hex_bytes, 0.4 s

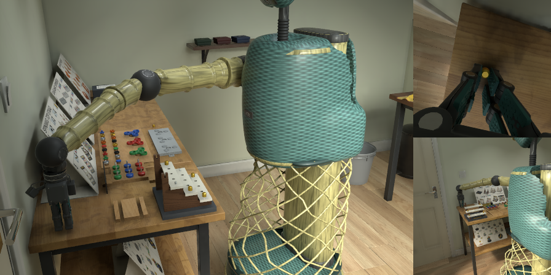R -449 686 1099, 0 100 0, -27 0 96, 13. Base. Camera 711, -1 36 93, 100 3 0

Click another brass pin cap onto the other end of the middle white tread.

55A838615800800800FFA800800800
